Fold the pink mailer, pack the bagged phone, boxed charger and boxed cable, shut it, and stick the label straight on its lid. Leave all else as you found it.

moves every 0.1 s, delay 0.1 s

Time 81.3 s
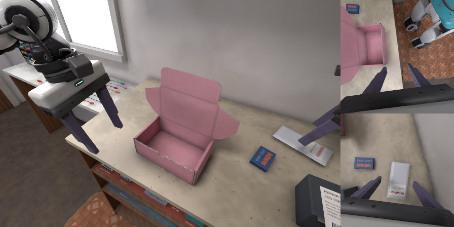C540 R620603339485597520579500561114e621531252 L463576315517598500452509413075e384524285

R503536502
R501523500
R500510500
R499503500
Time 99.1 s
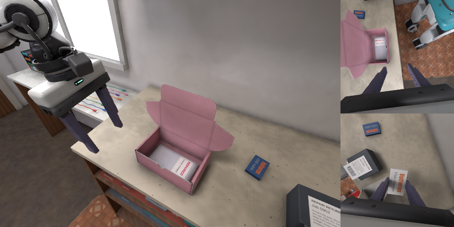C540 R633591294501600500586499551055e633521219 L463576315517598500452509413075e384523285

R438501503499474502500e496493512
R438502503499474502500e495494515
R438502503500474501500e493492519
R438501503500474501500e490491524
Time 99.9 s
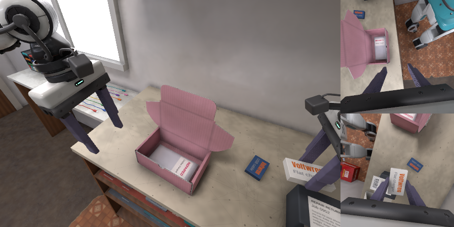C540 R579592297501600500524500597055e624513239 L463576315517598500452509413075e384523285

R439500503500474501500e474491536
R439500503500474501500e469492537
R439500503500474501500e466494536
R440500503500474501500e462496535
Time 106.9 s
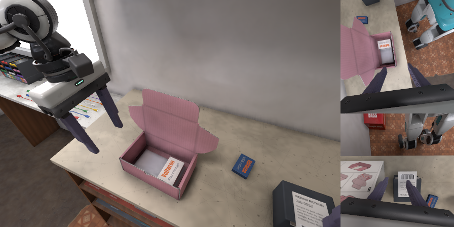C540 R595603269500600500417500556064e636530206 L464576315517598500451509413075e384523285

L530512491502518504500
L543517488502521505500
L550520486503522505500
L553522485503523504500e553493533
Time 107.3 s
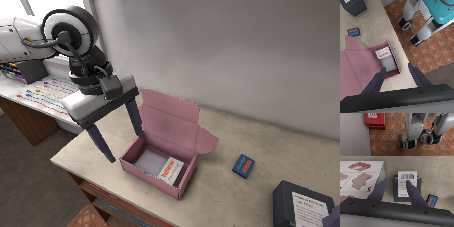C540 R595603269500600500417500556064e636530206 L481583310510600500427507432080e400521299

L554522485503523504500
L554521486504522503500
L554521486505522502500
L554521486505522502500
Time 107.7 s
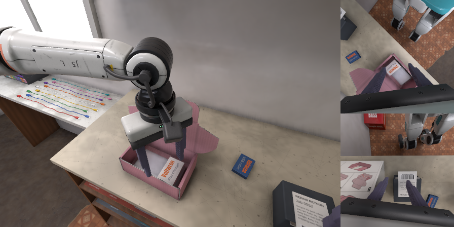C540 R595602269500600500417500556064e636530206 L505593303504600503408505461080e427521309

L555521486505522502500
L556521489505522501500e561507502
L556521495505522501500e560507496
L556519506506522501500
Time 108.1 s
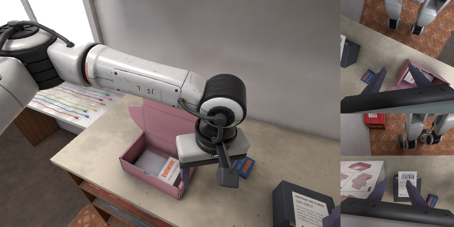C540 R595603269500600500417500556064e636530207 L529602298502600509400503495080e455524310

L555516519506523500500
L550512531506523499500
L546509541506522498500
L544507546506522498500
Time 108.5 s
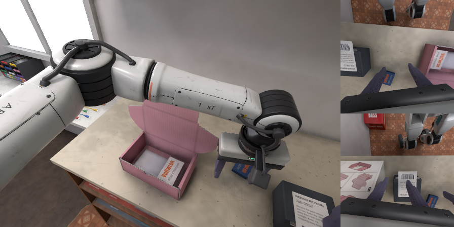C540 R595602269500600500417500556064e636530206 L552608309506599515404501529080e474529305

L541506546506522498500
L531505537506521498500
L520503526505519497500
L511500516504512497500
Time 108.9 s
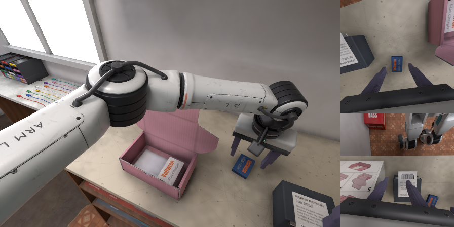C540 R595602269500600500417500556064e636530206 L567610325515597519420500560080e483535301

L505500508503506498500
L502500504
hold
hold
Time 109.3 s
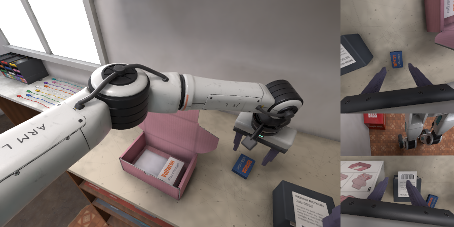C540 R595603269500600500417500556064e636530206 L568610326516597520422500562080e483535301

hold
L500516501500501500500
L501532502500502500500
L502538502
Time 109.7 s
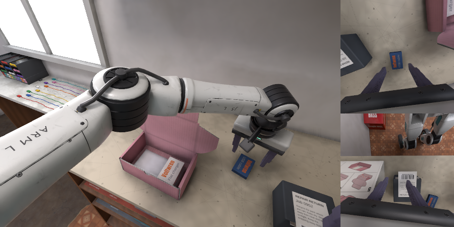C540 R595602269500600500417500556064e636530206 L568617327517597520423500564080e484539300

L502534502500501500500
L501523501
L500510500
L500503500
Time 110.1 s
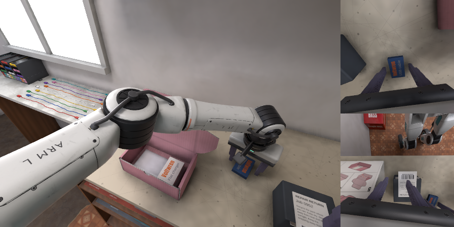C540 R595603269500600500417500556064e636530206 L568628327517597520423500564080e485545299

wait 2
L500500500500500500460
L500499500500500500460
L500499500500500500460
L500500500
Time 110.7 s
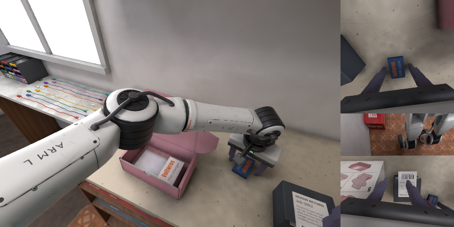C540 R595603269500600500417500556064e636530206 L568628327517597520423500564070e485545299

L500500500500500500468
hold
hold
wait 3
L500484500
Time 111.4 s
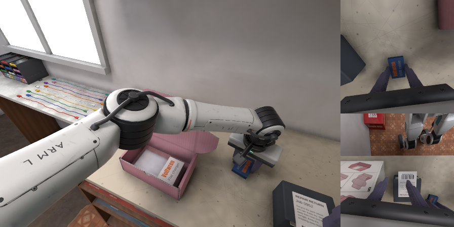C540 R595603269500600500417500556064e636530206 L568628327517597520423500564050e485545299

L500467500
L498453499
L495448495
L485454484500498500500
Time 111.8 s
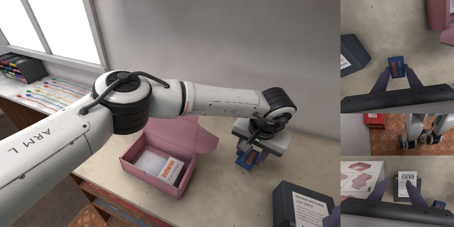C540 R595603269500600500417500556064e636530206 L567609326517596520423500564050e482534301

L474465471500497500500
L467480463499497501500
L462492460499497501500
L457499462499497501500
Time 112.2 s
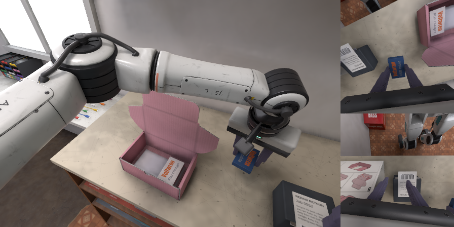C540 R595603269500600500417500556064e636530206 L554599311517596522421500561050e469524307

L452501469499497501500
L447501483499497501500
L443502497498497501500
L443502511498497501500
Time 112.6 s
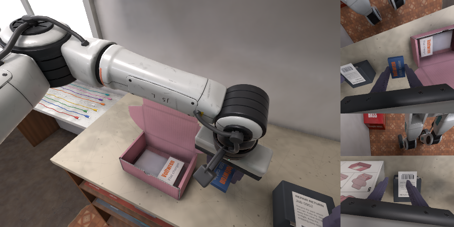C540 R595603269499600500417500556064e636530206 L531599304516596522418501557050e449521311

L445502520499497501500
L446501524500497501500e444500495
L447501524500497501500e445498490
L447501524500497501500
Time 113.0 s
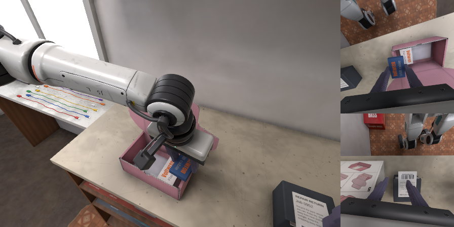C540 R595603269499600500417500556064e636530206 L507599313515596522416501554050e424521309

L447501524500497501500
L447502524500497501500
L450504523500497501500
L465509516500497501500
